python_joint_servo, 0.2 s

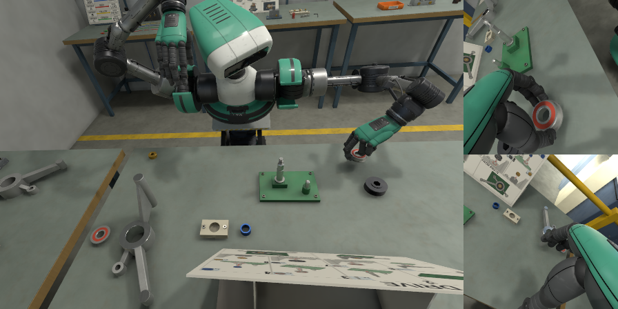R joints 164 40 -73 102 -71 113 -112, 381 -107 314, -1 1 -100, 100 0 -1, 96, tips 15 -12 123, 21 106 124, 4 106 125, -13 107 122, -28 104 102. L joints 107 93 -65 102 129 -93 -61, 439 388 48, 0 0 -100, -22 98 0, 40, tips 14 -19 124, 24 -73 126, 6 -74 126, -10 -42 57, -22 -41 51. Torso joints 86. Base. Camera 980 77 573, -72 -11 -69, -6 99 -9
right.servo_j([2.861, 0.700, -1.275, 1.778, -1.231, 1.977, -1.955])
right.gripper.move(0.096)
right.move_thumb(0.015, -0.012, 0.123)
right.move_index(0.021, 0.106, 0.124)
right.move_middle(0.004, 0.106, 0.125)
right.move_ring(-0.013, 0.107, 0.122)
right.move_little(-0.028, 0.104, 0.102)
left.servo_j([1.866, 1.629, -1.141, 1.780, 2.243, -1.630, -1.064])
left.gripper.move(0.040)
left.move_thumb(0.014, -0.019, 0.124)
left.move_index(0.024, -0.073, 0.126)
left.move_middle(0.006, -0.074, 0.126)
left.move_ring(-0.010, -0.042, 0.057)
left.move_little(-0.022, -0.041, 0.051)
torso.move(0.086)
base.move(0.000, 0.000, 0.000)

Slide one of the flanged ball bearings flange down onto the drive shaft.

left.servo_j([1.884, 1.583, -1.088, 1.871, 2.188, -1.525, -0.784])
left.gripper.move(0.025)
left.move_thumb(0.016, -0.035, 0.121)
left.move_index(0.023, -0.065, 0.124)
left.move_middle(0.006, -0.066, 0.123)
left.move_little(-0.021, -0.042, 0.051)
